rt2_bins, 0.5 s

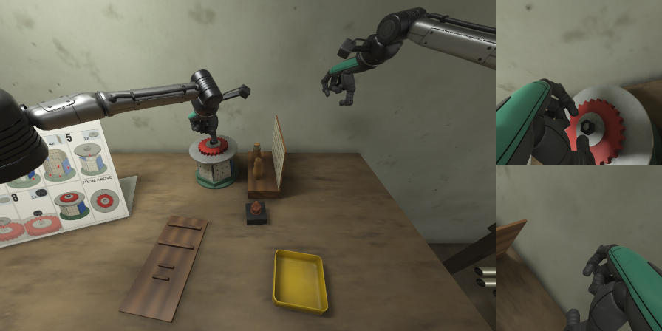R 679 -261 278, 8 -8 -99, 94 34 5, 32, tips 16 14 108, 16 80 109, 6 43 74, -10 40 66, -21 39 59. L 653 121 161, 1 -1 -100, -91 -42 0, 17, tips 17 -24 107, 17 -68 108, 6 -44 74, -10 -40 66, -22 -39 59. Base. Head 0 36. Camera 124 0 499, 76 0 -65, 0 -100 0

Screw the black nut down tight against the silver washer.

0 128 128 128 128 128 128 170 128 128 128 128 128 128 128 128 128 128 128 128 128 128 128 129 128 124 128 128 134 211 128 127 128 128 127 128 128 128 128 128 128 128 128 128 129 128 128 128 128 128
